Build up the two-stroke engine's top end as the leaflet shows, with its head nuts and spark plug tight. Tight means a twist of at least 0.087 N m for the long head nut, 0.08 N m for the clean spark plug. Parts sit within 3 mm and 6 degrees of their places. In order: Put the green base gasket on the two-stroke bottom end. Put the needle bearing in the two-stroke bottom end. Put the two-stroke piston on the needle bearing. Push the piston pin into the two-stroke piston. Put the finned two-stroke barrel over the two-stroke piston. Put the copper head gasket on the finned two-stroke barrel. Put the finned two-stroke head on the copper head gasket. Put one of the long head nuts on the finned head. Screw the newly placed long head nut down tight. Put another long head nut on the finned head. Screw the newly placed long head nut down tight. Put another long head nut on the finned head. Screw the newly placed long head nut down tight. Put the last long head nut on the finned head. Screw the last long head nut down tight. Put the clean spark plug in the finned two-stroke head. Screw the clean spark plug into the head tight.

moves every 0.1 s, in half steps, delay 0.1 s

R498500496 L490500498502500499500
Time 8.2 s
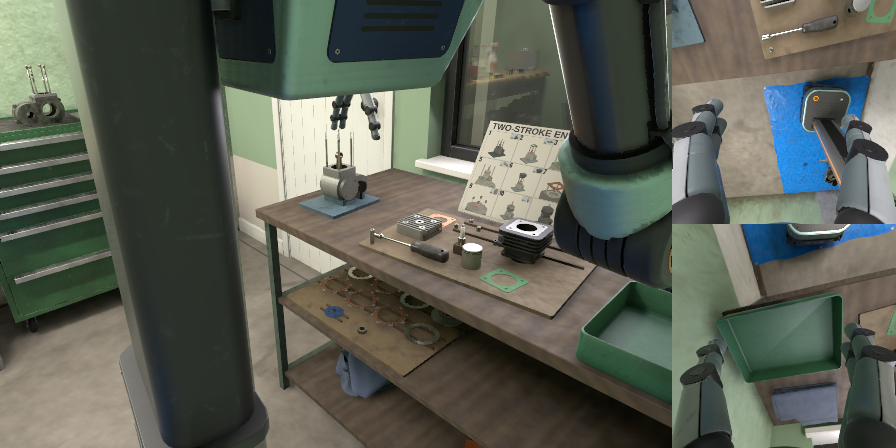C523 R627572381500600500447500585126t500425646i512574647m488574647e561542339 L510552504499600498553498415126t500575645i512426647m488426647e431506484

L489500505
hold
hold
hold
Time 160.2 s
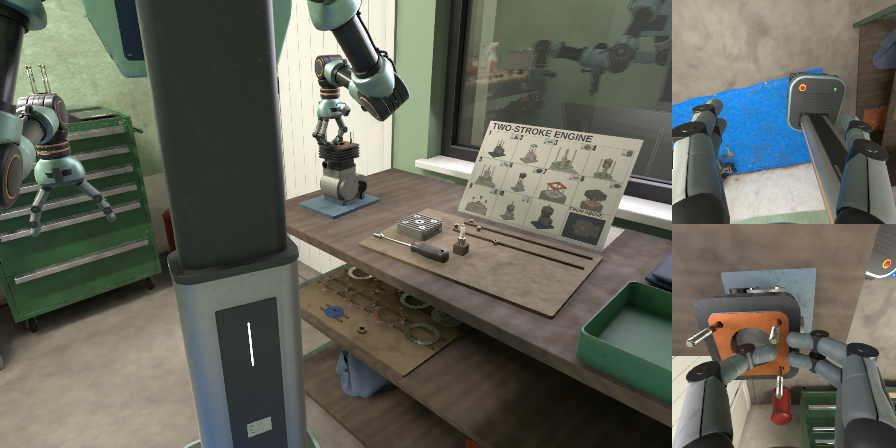C523 R495584600499600501428500430009t500485629i512511631m488511631e525536522 L354594479501600500591500542126t500575645i512426647m488426647e371546397

Rt500497500i500503500m500503500
Rt500496500i500506500m500506500
Rt500499500
hold
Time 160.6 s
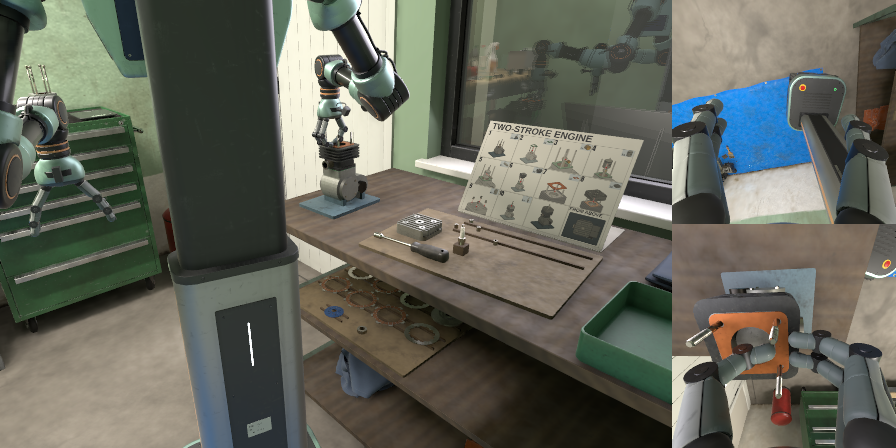C523 R494584600499600501428501430016t500482630i512515631m488514631e525536522 L353594479501600500591500542126t500575645i512426647m488426647e371546397

hold
hold
hold
R501468496
R503436495500500500500t500497500i500503500m500503500
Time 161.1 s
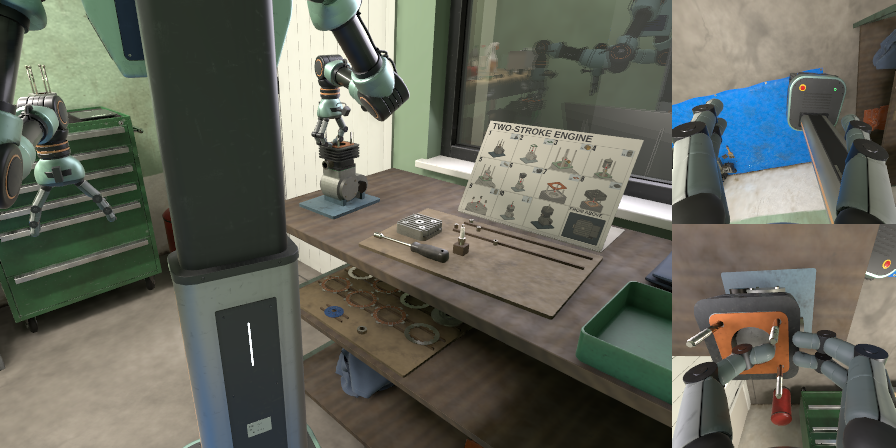C523 R494582600499600501428500430017t500482630i512517631m488516631e526535522 L353595479501600500591500542126t500575645i512426647m488426647e371546397

R519414484500498500500t500488501i500511500m500512500
R538416468500494498500t500483504i500519506m500520506
R565460446493488495500t500481511i500521515m500521515
R580514433486486493500t500476514i500523513m500523513
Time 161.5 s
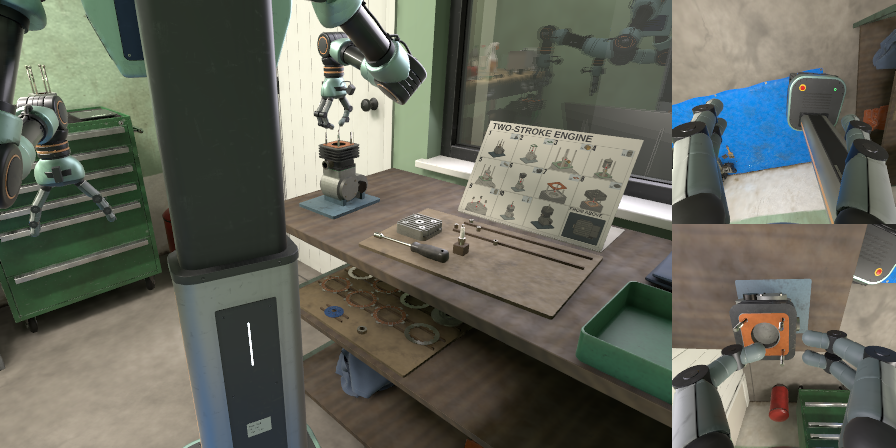C523 R502568594501600499432500426051t500466635i512534638m488535638e541522523 L353595479501600500591499542126t500575645i512426647m488426647e371546397

R575564436489486494500t500474511i500528509m500527509
R559596446495488497500t500474506i500525503m500524503
R546614452504490501500t500483501
R536618456509492504500
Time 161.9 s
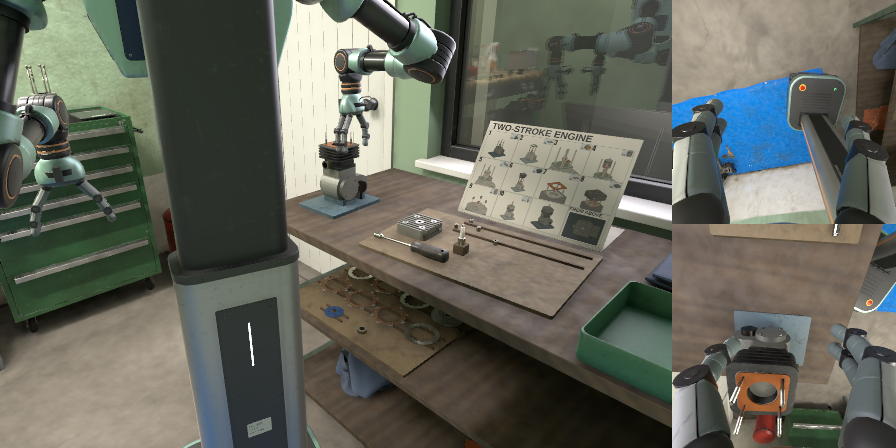C523 R514587583503600494440497420111t500436646i512564647m488563647e551515514 L354594479501600500591500542126t500575645i512426647m488426647e371546397

R533614461511494504500
R528602464509496504500
R520588469507496503500
R514568477
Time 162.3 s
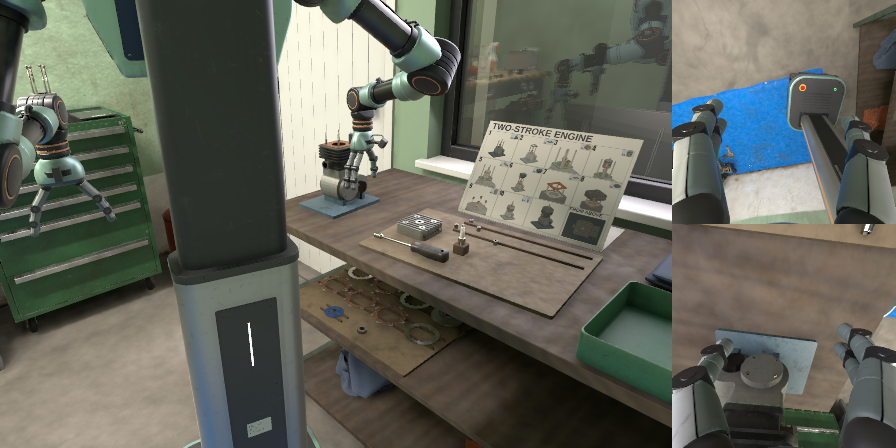C523 R519609577500600500443500418116t500433645i512566647m488565647e550523504 L354594479501600500591500542126t500575645i512426647m488426647e371546397

R507544484
R504528489
R503512493502498498500
hold
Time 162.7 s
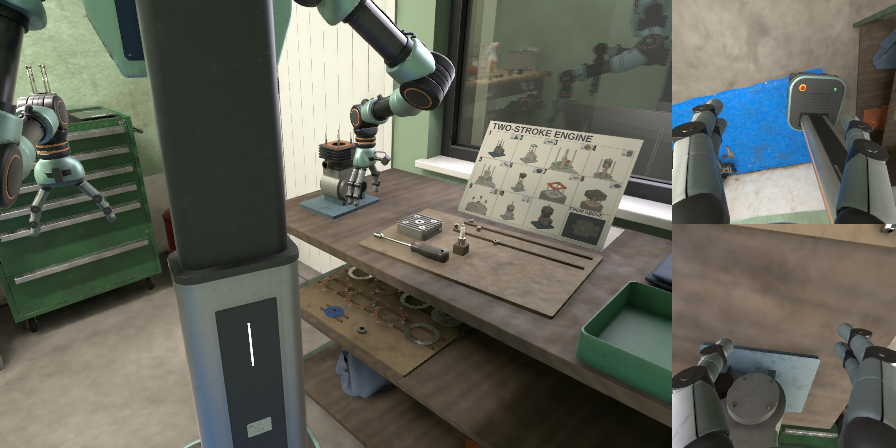C523 R520617575500600500444500417116t500433645i512566647m488565647e546528501 L353595479501600500591500542126t500575645i512426647m488426647e371546398

hold
R504498497500502500500
hold
hold
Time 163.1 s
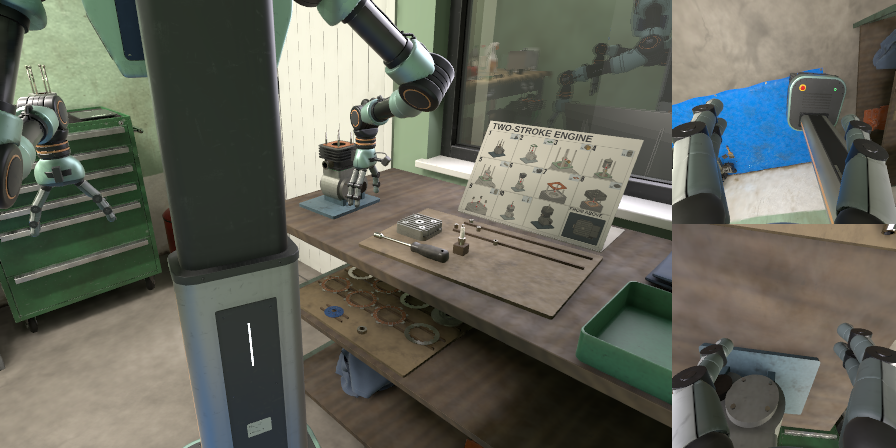C523 R520617575500600500444500417116t500433645i512566647m488565647e546528501 L354594479501600500591500542126t500575645i512426647m488426647e371546398

hold
R503496495
B496498495
B485494482
R505498495 B470489466
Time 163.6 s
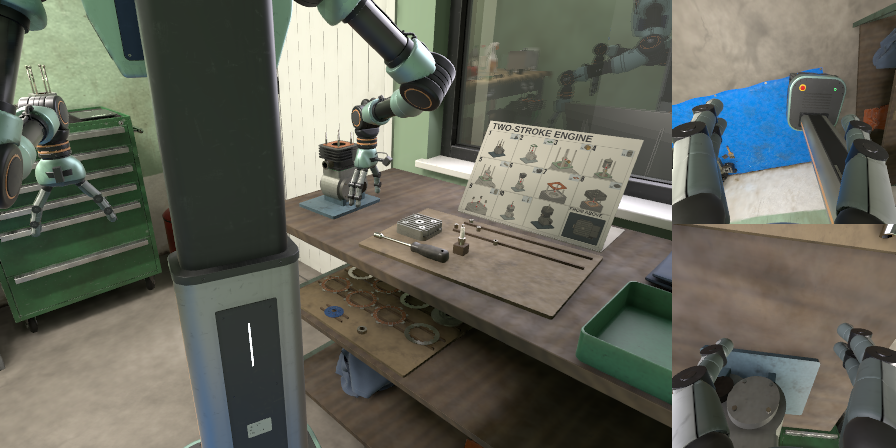C523 R524617572500600500442500419116t500433645i512566647m488565647e550527497 L355595480501600499592499540126t500575645i512426647m488426647e372546397

R510498490502500500500 B459486454
B456485452
R508496491 B461486457
B477491473
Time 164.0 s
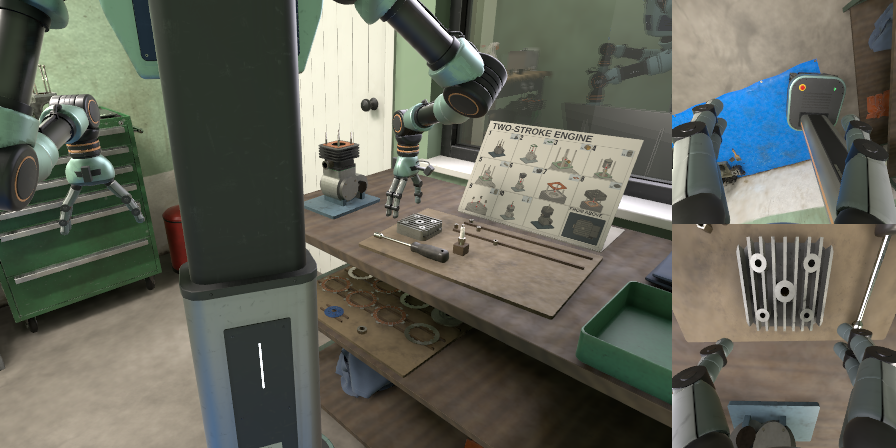C523 R554617545499600500432500427116t500433645i512566647m488565647e568527469 L376594475500600500596500528126t500575645i512426647m488426647e378546393

hold
hold
R490500508
hold
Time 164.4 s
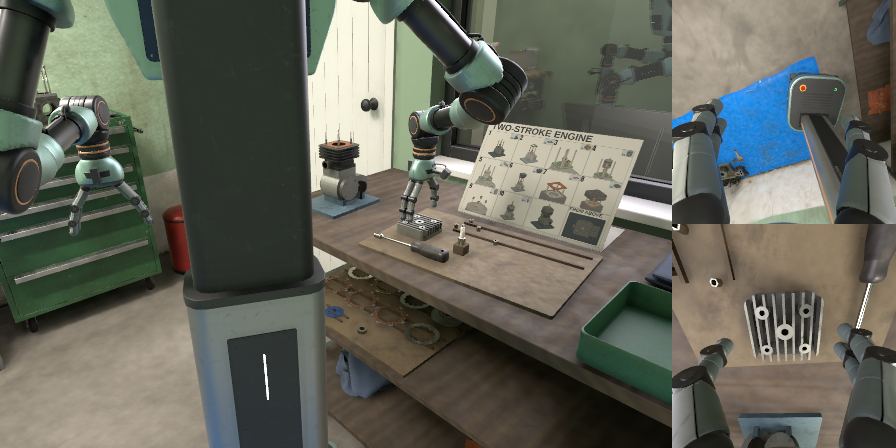C523 R555617544500600500430500428116t500433645i512566647m488565647e569528466 L374595478501600499597499526126t500575645i512426647m488426647e378546394

R509498484
hold
R505498492
hold
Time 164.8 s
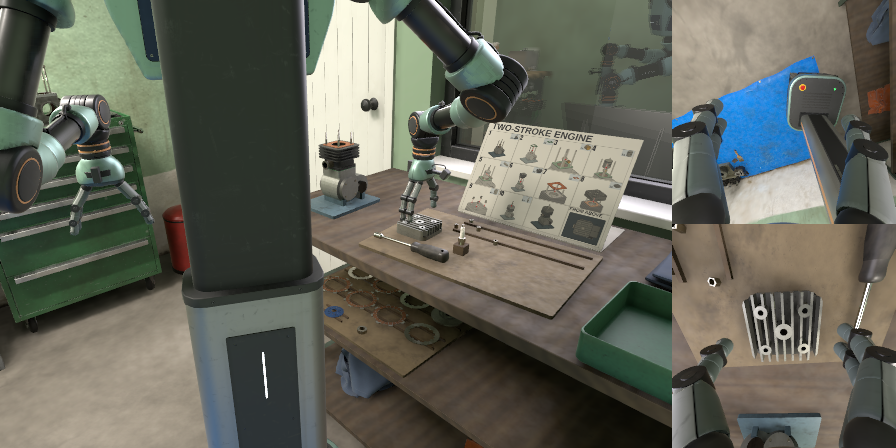C523 R557617542500600500431500428116t500433645i512566647m488565647e570528465 L377594476500600500597500526126t500575645i512426647m488426647e379546393

hold
hold
R500498494 L487504494
hold
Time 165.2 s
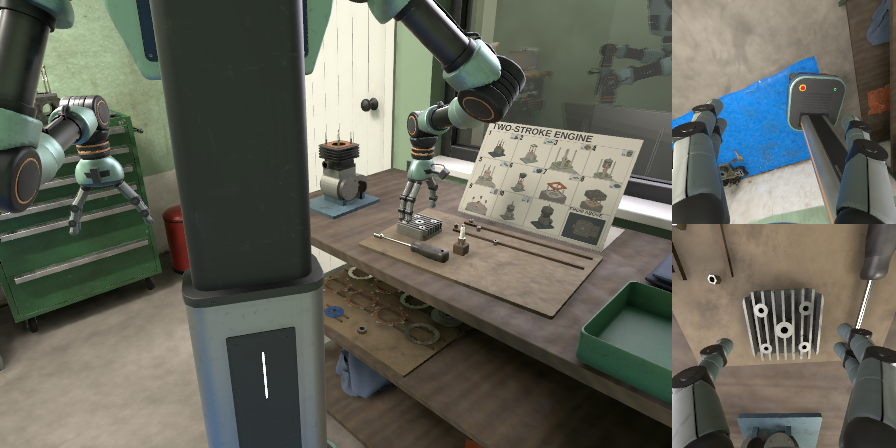C523 R556617543500600500431500428116t500433645i512566647m488565647e569528465 L376595477501600499597500526126t500575645i512426647m488426647e378546393

hold
R503498497
hold
hold
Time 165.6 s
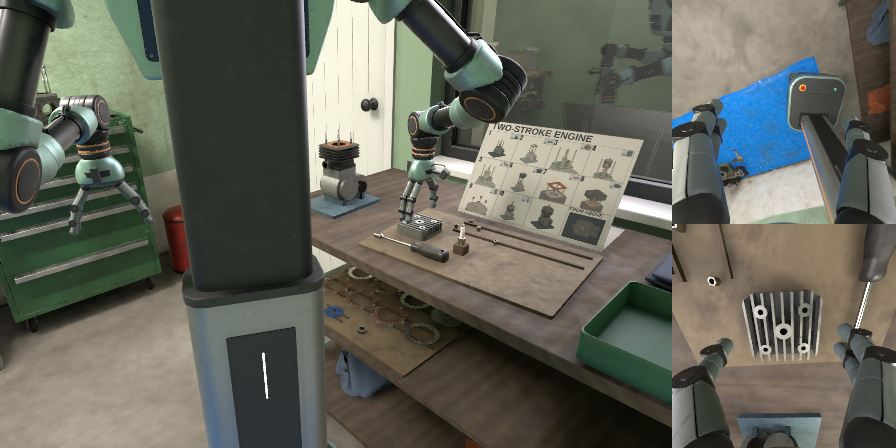C523 R556617543500600500431500428116t500433645i512566647m488565647e569528465 L376595477501600499597500526126t500575645i512426647m488426647e378546393

R502516495
R504538494
R502546495
R500540496
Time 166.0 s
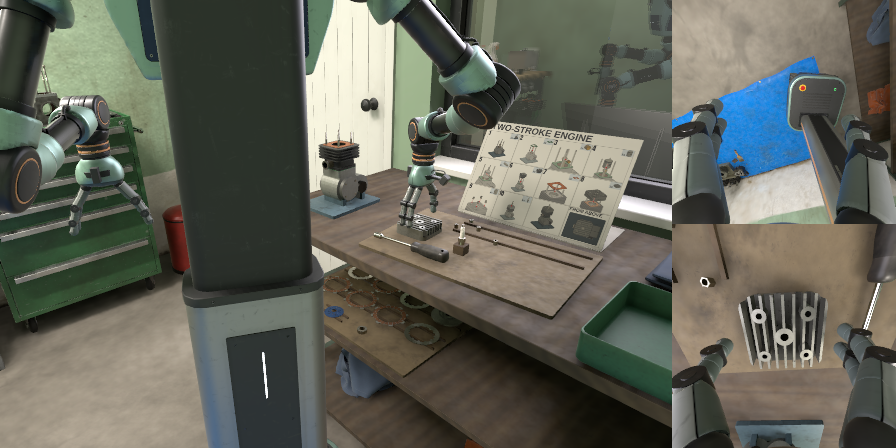C523 R556623542500600500430500428116t500433645i512566647m488565647e565533465 L376595477501600499597500526126t500575645i512426647m488426647e378546393

R500528496
R500518496
R501508497
hold
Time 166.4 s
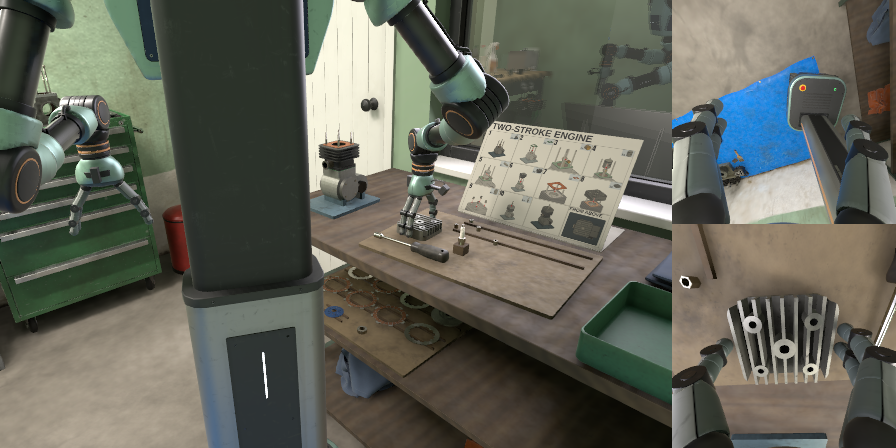C523 R556628542500600500431500428116t500433645i512566647m488565647e562536465 L376595477501600499597500526126t500575645i512426647m488426647e378546393

hold
Rt500504501i500498500m500499500
Rt500507501i500496500m500496500
Rt500506500
Rt500503500i500496500m500496500
Ri500496500m500496500
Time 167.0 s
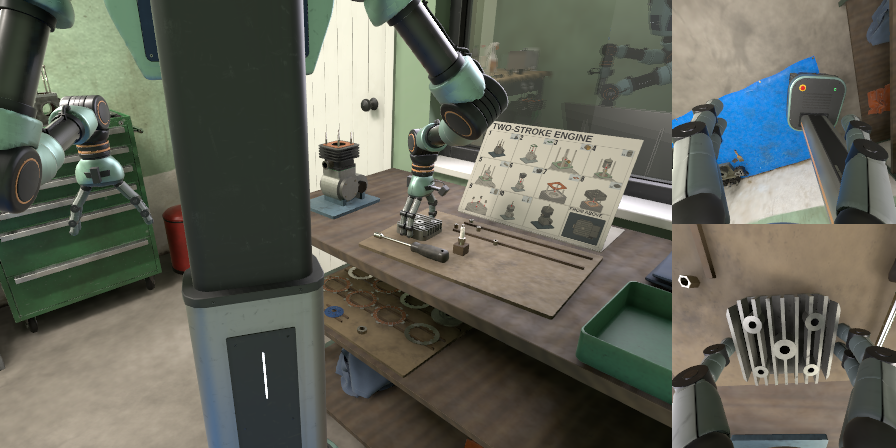C523 R556628543500600500430500428104t500440646i512561647m488561647e562536465 L376595477501600499597500526126t500575645i512426647m488426647e378546393

Rt500501500i500496500
Ri500496500m500496500
Rt500502500i500496500m500496500
Rt500503500i500496500m500496500
Ri500501500m500501500
Rt500500499i500501500m500501500
Rt500509501i500491501m500491501
Rt500524500i500480500m500480500
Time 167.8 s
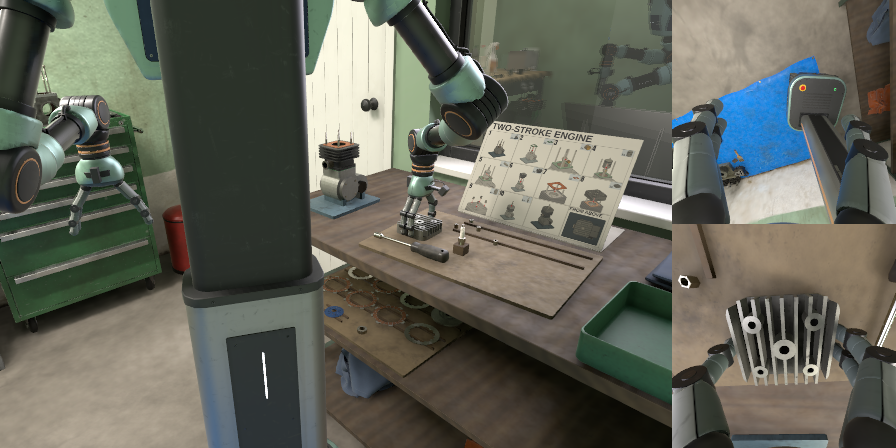C523 R556628542500600500430500428098t500443646i512557647m488557647e562536465 L376595477501600499597500526126t500575645i512426647m488426647e378546393

Rt500537497i500470499m500470499
hold
Rt500538495i500470498m500470498
R500498496500502500500
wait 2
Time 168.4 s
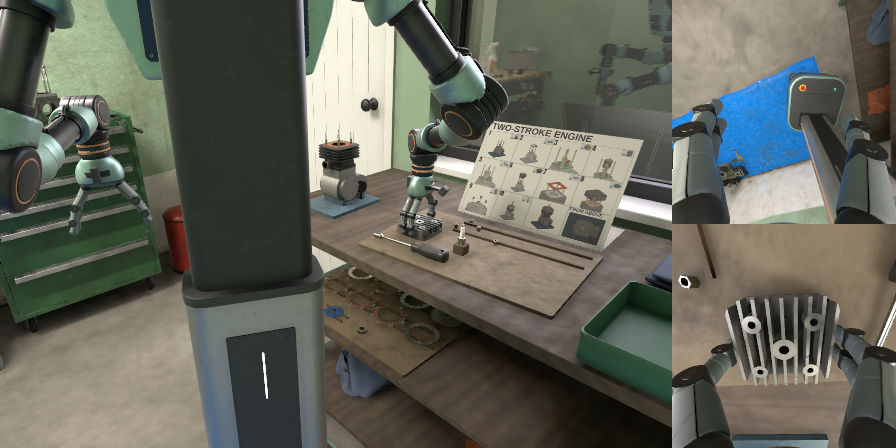C523 R556628543500600500430500429094t500445646i512555647m488555647e562536465 L376595477501600499597500526126t500575645i512426647m488426647e378546393

hold
hold
R502498495
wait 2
R502482495
R502466499499504498500
R495448521501516497500
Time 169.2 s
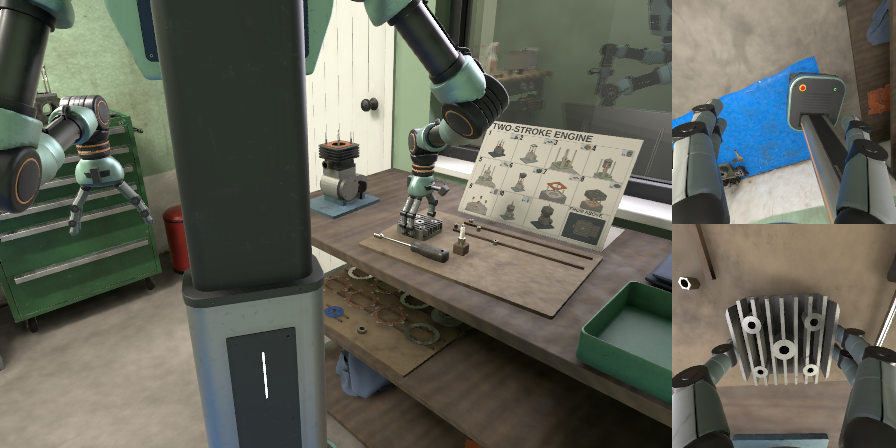C523 R556627542500600500430500429094t500445646i512555647m488555647e563535465 L376595477501600499597500526126t500575645i512426647m488426647e378546393

R486434542502530499500
R478424560500540500500
R473420570500546500500
R471422569500548500500
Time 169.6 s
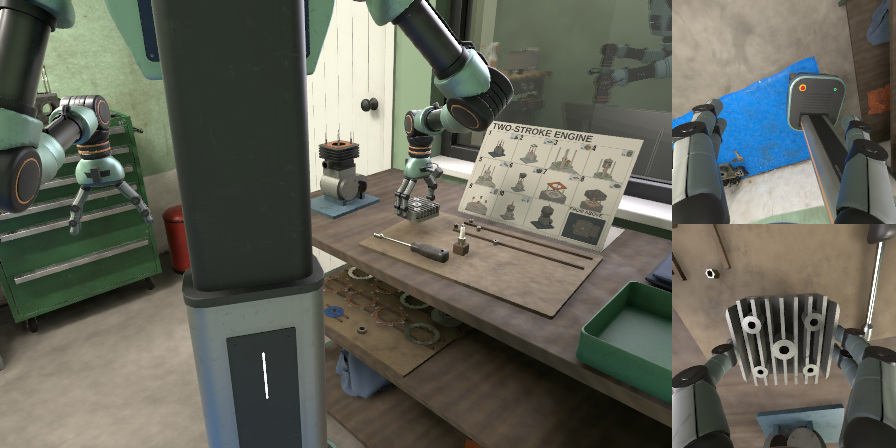C523 R553613553500600500415500447094t500445646i512555647m488555647e564533474 L376595477501600499597500526126t500575645i512426647m488426647e378546393

R468422568499548498500
R464420567501548497500
R461422566502548499500
R459424565502548499500
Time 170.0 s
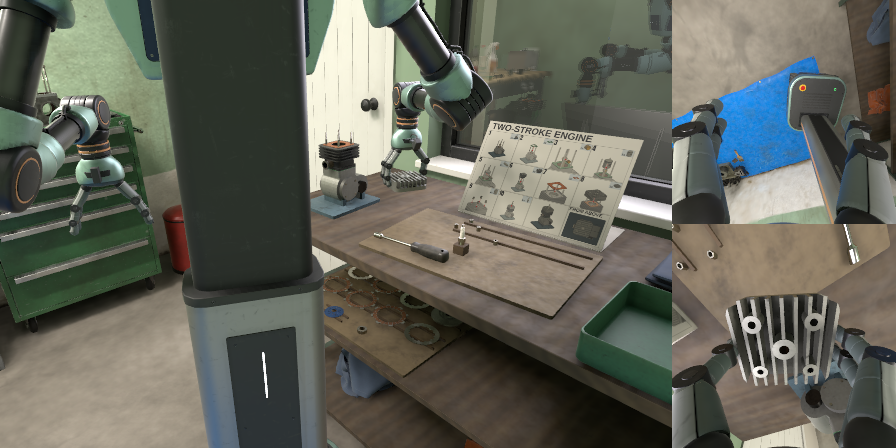C523 R546597568500600500402500479094t500445646i512555647m488555647e556535486 L376595477501600499597500526126t500575645i512426647m488426647e378546393

R454424565500546500500
R451426562500546500500
R448426561502546499500
R446426559502544499500
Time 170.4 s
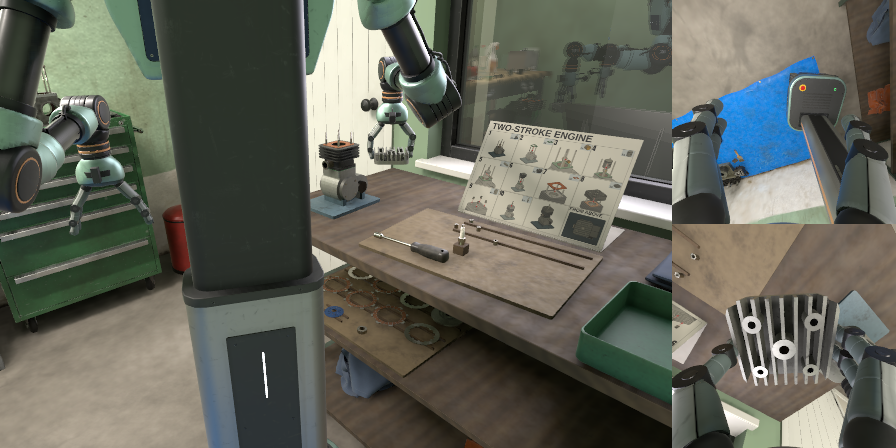C523 R536582582500600499401500514094t500445646i512555647m488555647e543535502 L376595477501600499597500526126t500575645i512426647m488426647e378546393

R444428556502544499500
R439432558500546500500
R431440561502546499500
R422456560504544499500
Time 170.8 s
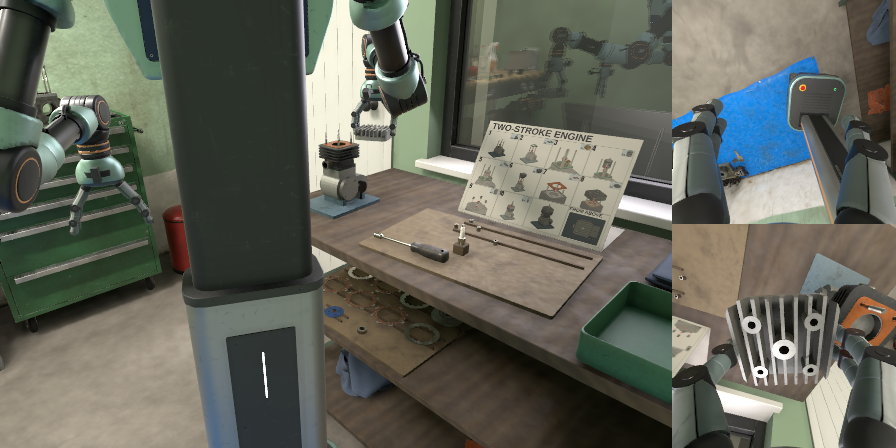C523 R525568596500600499411500546094t500445646i512555647m488555647e527529517 L376595477501600499597500526126t500575645i512426647m488426647e378546393

R419472557504540499500
R427480550506532500500
R439482541509526501500
R461484528509516501500
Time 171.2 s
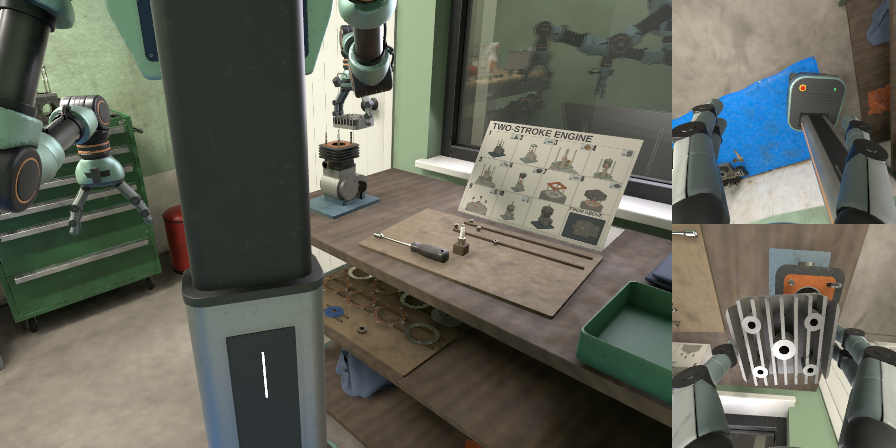C523 R509565608500600499427501568094t500445646i512555647m488555647e512521526 L376595477501600499597500526126t500575645i512426647m488426647e379546393

R477482518511508500500
hold
R492470507
hold
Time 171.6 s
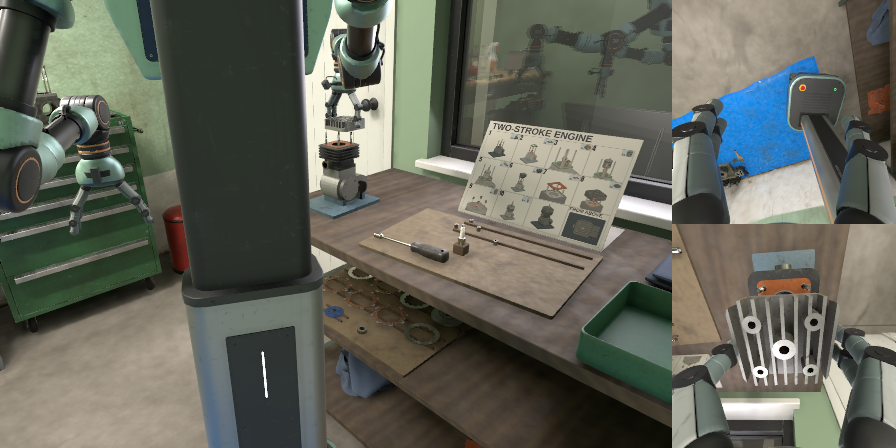C523 R506567610500600498432501573094t500445646i512555647m488555647e510520527 L376595477501600499597500526126t500575645i512426647m488426647e379546393

hold
hold
hold
hold
R480468493
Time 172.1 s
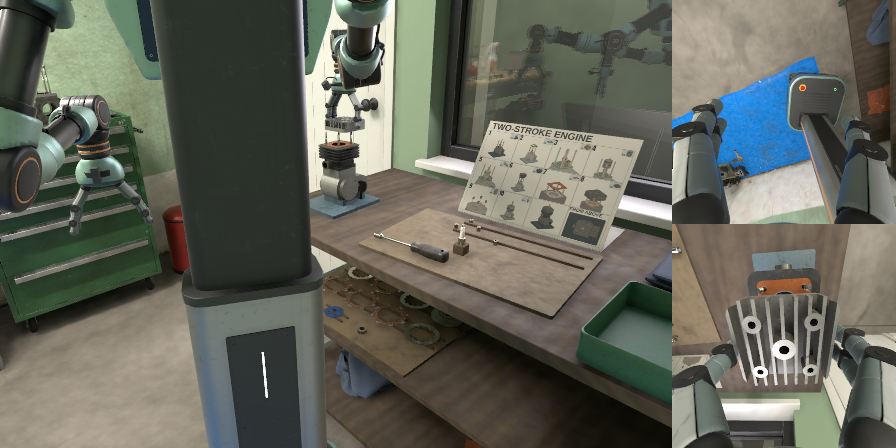C523 R506568610500600498431501573094t500445646i512555647m488555647e510520527 L376595477501600499597500526126t500575645i512426647m488426647e378546393

R467472481511498502500
R465478481
R475482490
hold
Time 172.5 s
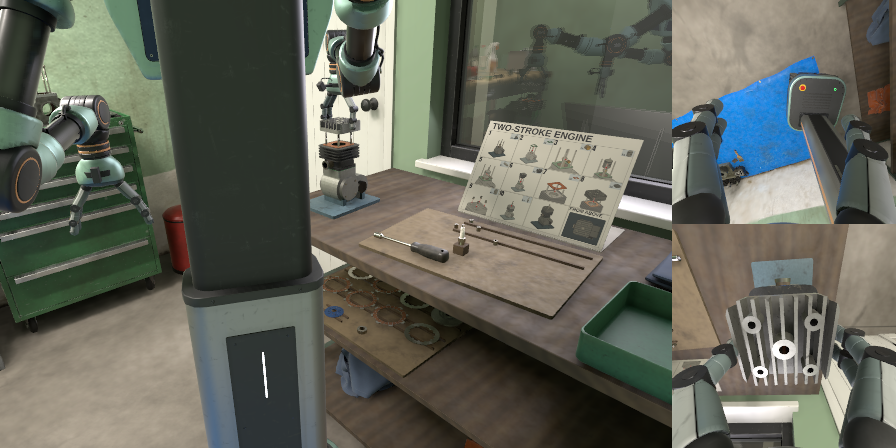C523 R501568606500600500431499573094t500445646i512555647m488555647e509525523 L376595477501600499597499526126t500575645i512426647m488426647e378546393

R494480500
hold
hold
hold
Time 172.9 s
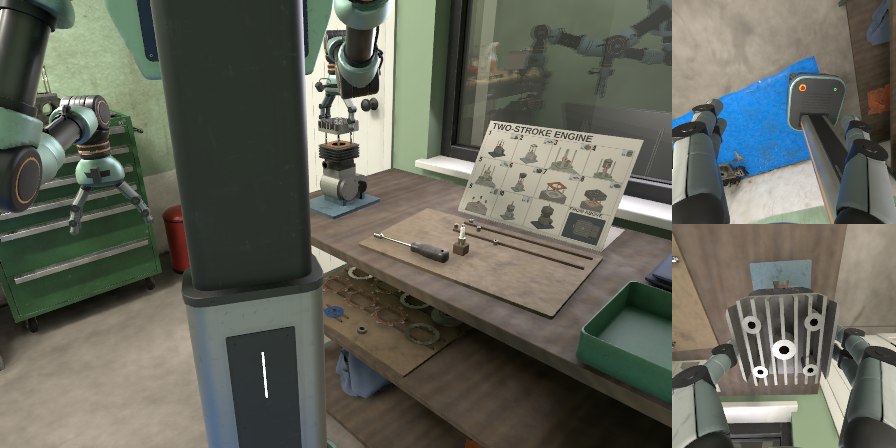C523 R501568606500600501431499573094t500445646i512555647m488555647e509525523 L376595477501600499597500526126t500575645i512426647m488426647e379546393

hold
R494478500
R493478503
R493478503
hold
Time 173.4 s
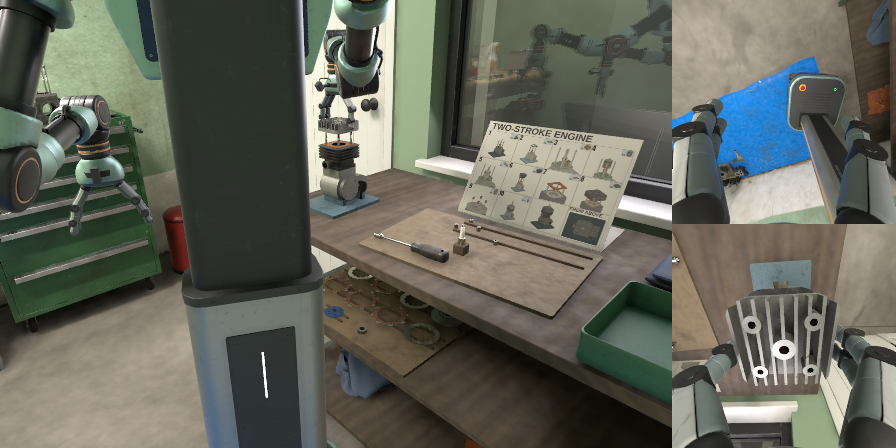C523 R500568607500600501431499573094t500445646i512555647m488555647e508525523 L376595477501600499597500526126t500575645i512426647m488426647e379546393

hold
R496480500
R496482500
R496484500
R496486500
R494488502
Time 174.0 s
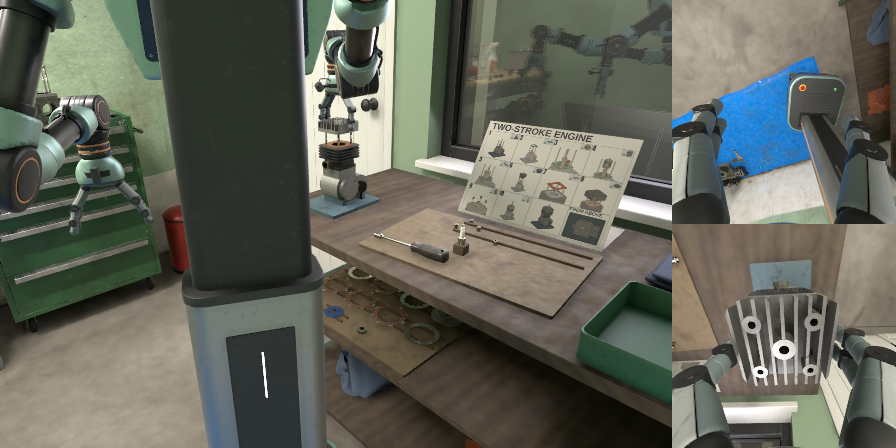C523 R500568606500600501431499573094t500445646i512555647m488555647e508525523 L376595477501600499597500526126t500575645i512426647m488426647e379546393

R494490502
R494490502
R494492500
R497482499 L489504494
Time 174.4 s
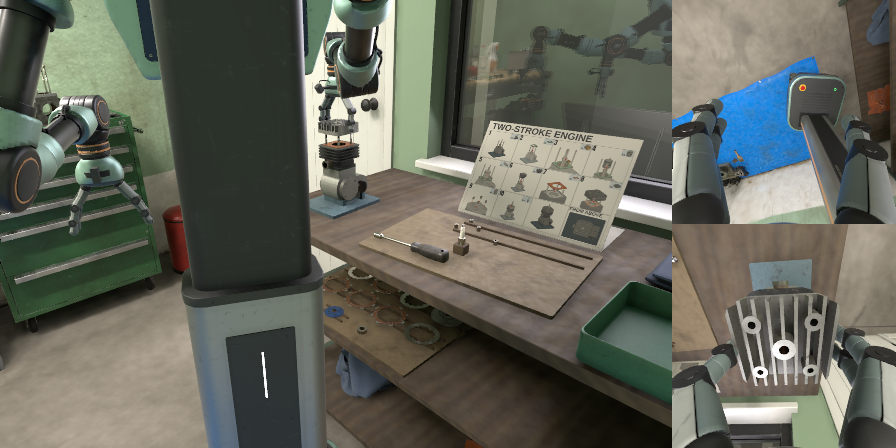C523 R500569607500600501431499573094t500445646i512555647m488555647e508525523 L376595477501600500597499526126t500575645i512426647m488426647e379546393

R496482500
hold
hold
hold
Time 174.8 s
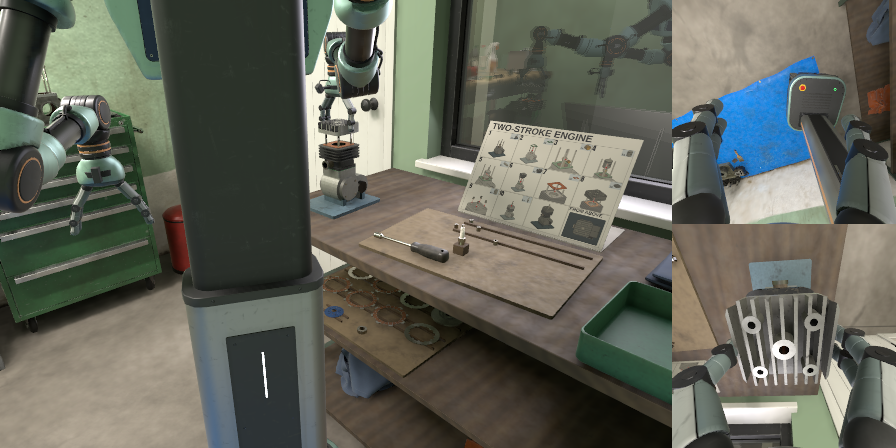C523 R500569607500600501431499573094t500445646i512555647m488555647e508525523 L376595477501600499597500526126t500575645i512426647m488426647e379546393

R495484498
hold
hold
R496486501
hold
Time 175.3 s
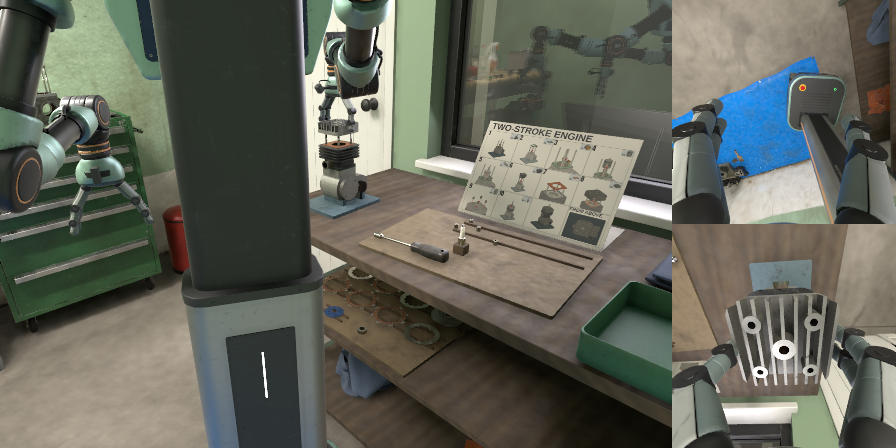C523 R500569607500600501431499572094t500445646i512555647m488555647e508525523 L376595477501600499597500526126t500575645i512426647m488426647e379546393

hold
R496488501
R496486501
R496484501
hold
R497484497
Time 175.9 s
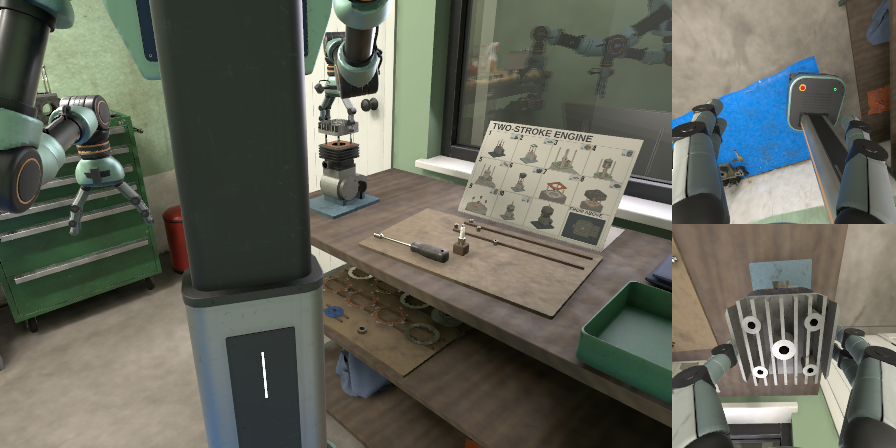C523 R500569607500600501431499573094t500444646i512555647m488555647e508525523 L376595477501600499597500526126t500575645i512426647m488426647e379546393

R494482496
R494484496
R493486498
hold
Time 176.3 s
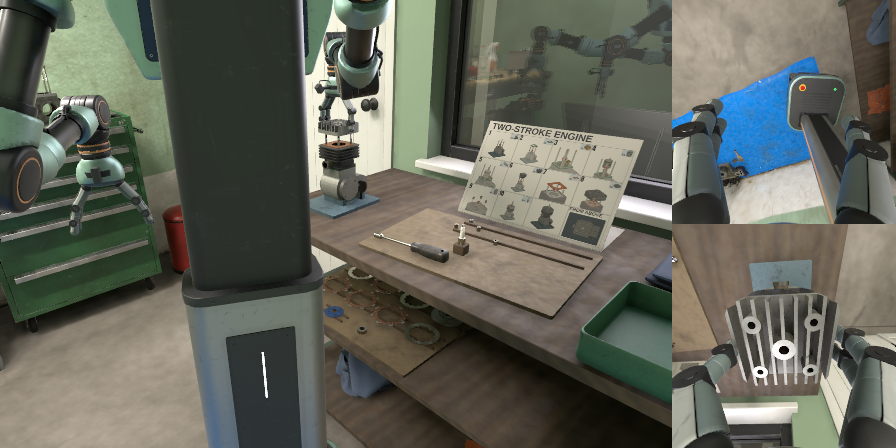C523 R500570606500600501431499573094t500444646i512555647m488555647e508525523 L376594477501600499597500526126t500575645i512426647m488426647e379546393

R494484500
R496484500
R496486500
R496486501
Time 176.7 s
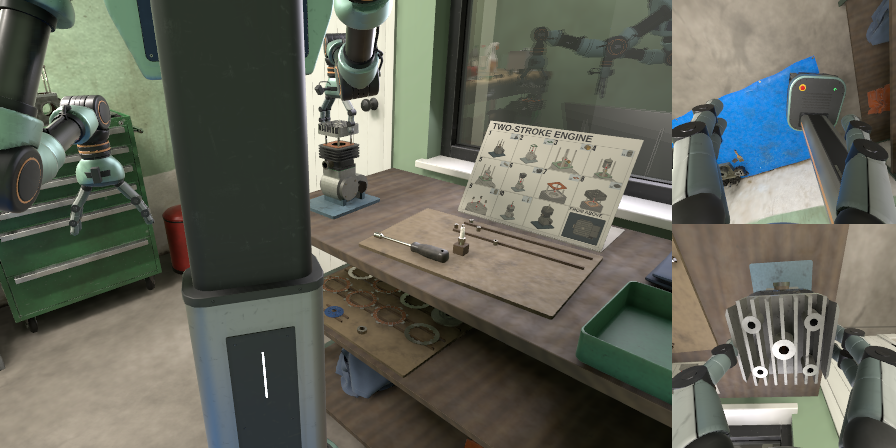C523 R500570606500600501431499572094t500444646i512555647m488555647e509526522 L376595477501600499597500526126t500575645i512426647m488426647e379546393

R496488501507500502500
R496486500
R494486500507498502500
R494486502507498502500
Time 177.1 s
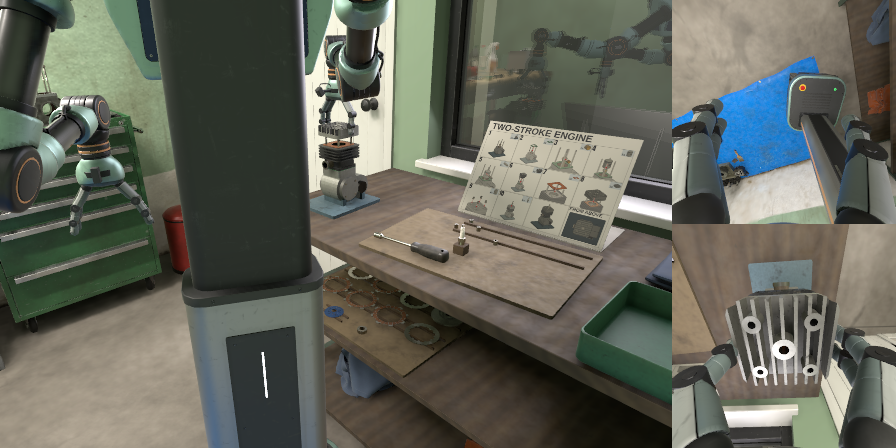C523 R500572606499600501431498572094t500444646i512555647m488555647e509526522 L376594477501600499597500526126t500575645i512426647m488426647e379546393

R494486502508498503500
R494486500
R494486500507500502500
R494486500507500502500
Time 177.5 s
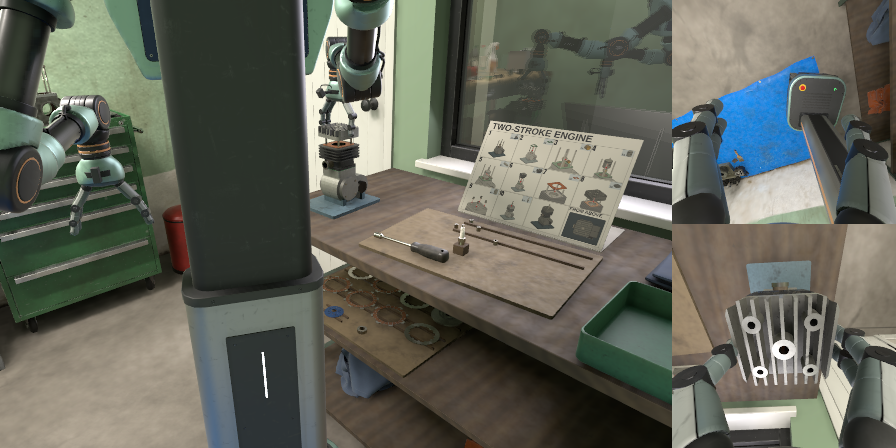C523 R500573606497600502431496572094t500444646i512555647m488555647e510527521 L376594477501600499597500526126t500575645i512426647m488426647e379546393

R494486502507498502500
R494488502
R494488500
R494488500505498502500
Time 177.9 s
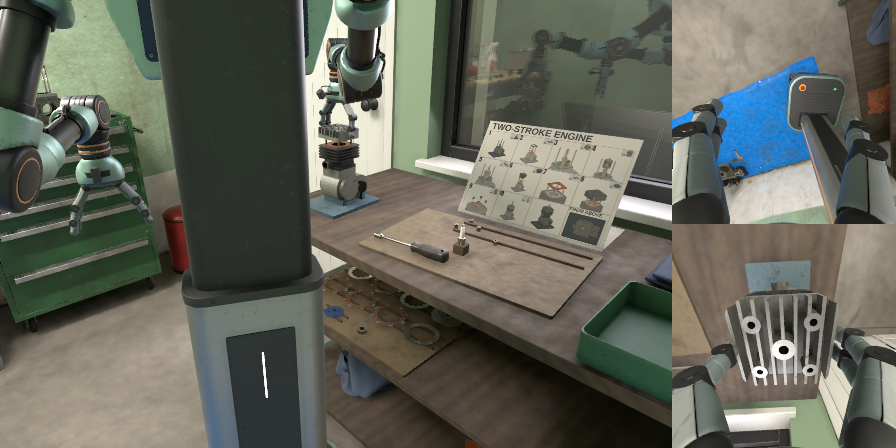C523 R500574606497600503431496572094t500444646i512555647m488555647e510527521 L376595477501600499597500526126t500575645i512426647m488426647e379546393

hold
R494486502
R494486500506500500500
R494486500506502500500
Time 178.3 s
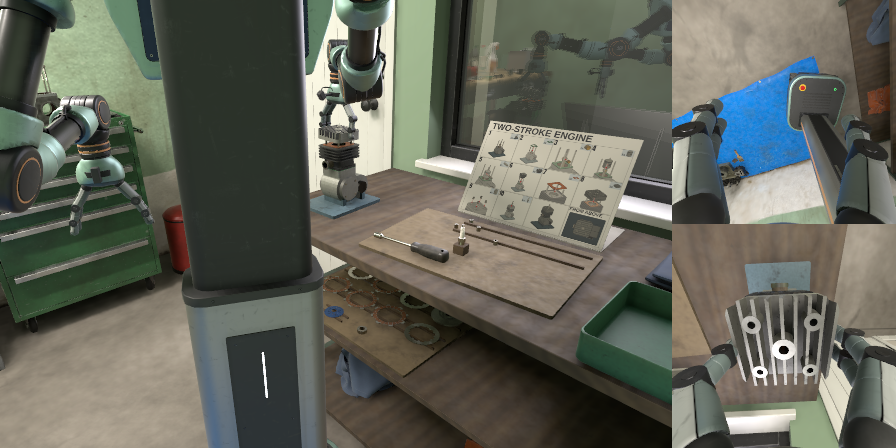C523 R501575606496600503431495572094t500444646i512555647m488555647e510527521 L376594477501600499597500526126t500575645i512426647m488426647e379546393

R496486500
R494486500
R494486500507500502500
R494486500
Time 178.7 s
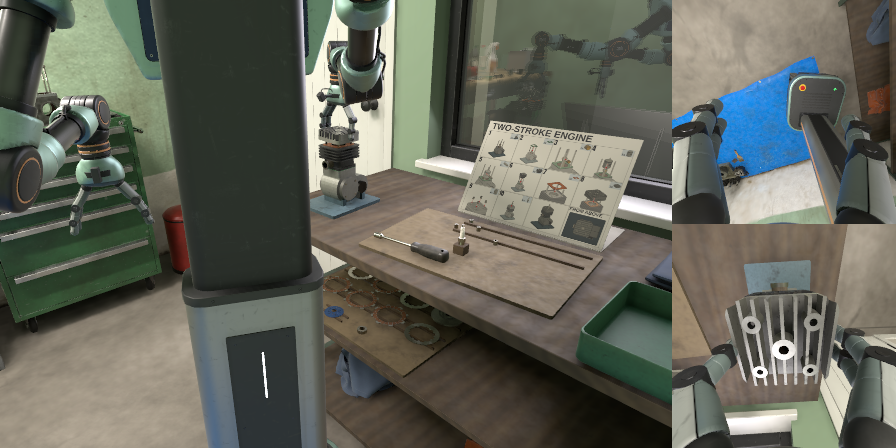C523 R501575606496600503432495573094t500444646i512555647m488555647e510528521 L376594477501600499597500526126t500575645i512426647m488426647e379546393

R496486501
R494486502506498500500
R494486502506494500500
R494486500506492500500
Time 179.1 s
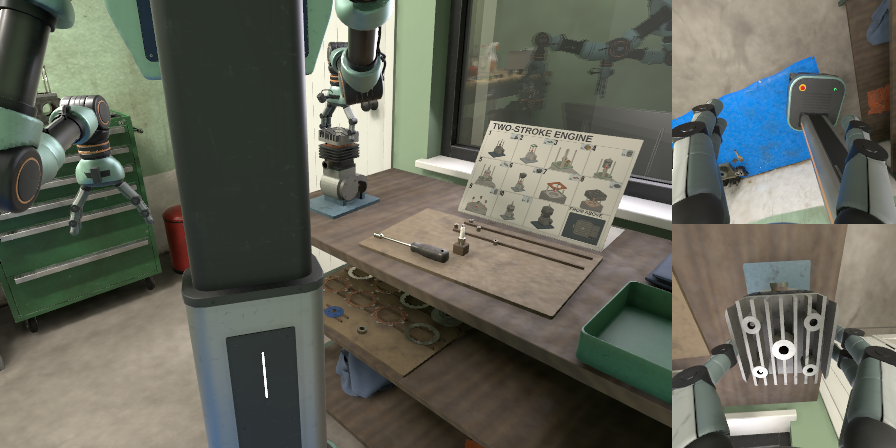C523 R501576606496600503430495571094t500444646i512555647m488555647e510528520 L376595477501600499597500526126t500575645i512426647m488426647e379546393

hold
R496486501
R496486501504502500500
R496486501504508500500
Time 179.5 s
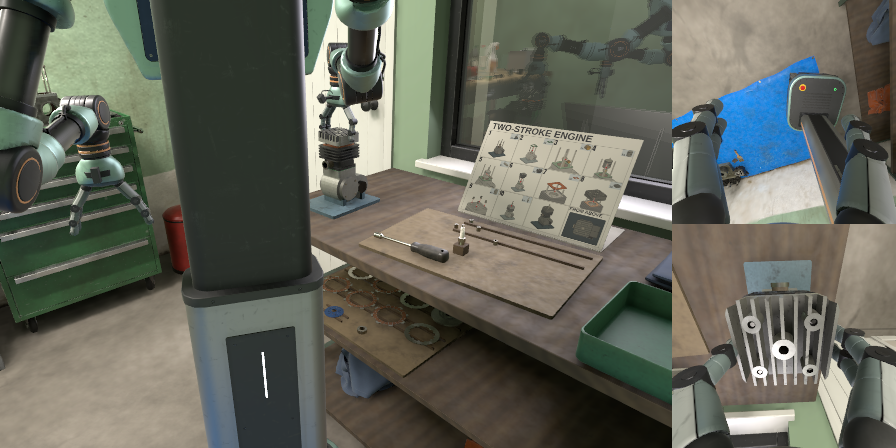C523 R501576606496600503430495572094t500444646i512555647m488555647e510528521 L376595477501600499597500526126t500575645i512426647m488426647e379546393

R494486500504510499500
R494486500504508499500
R494486502504504500500
R496486501504498500500
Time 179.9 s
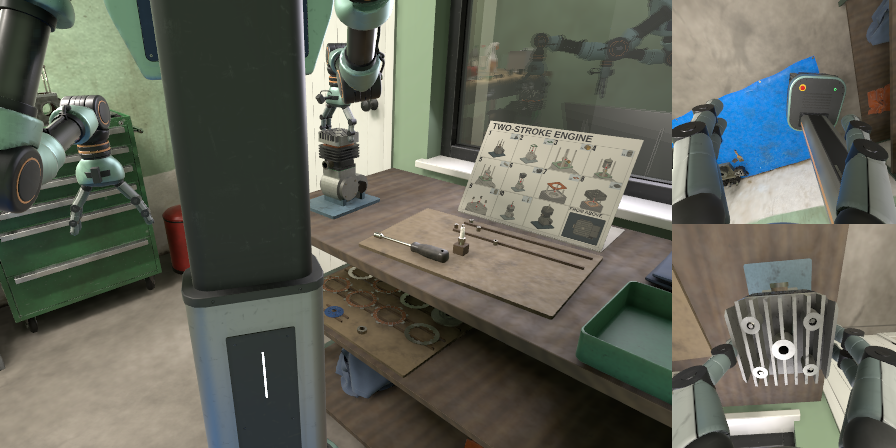C523 R500577606497600502433497574094t500444645i512554647m488555647e509527521 L376594477501600499597500526126t500575645i512426647m488426647e379546393

R496488501506492500500
R496486501506490498500
R496484500506490500500
R496482501507492502500
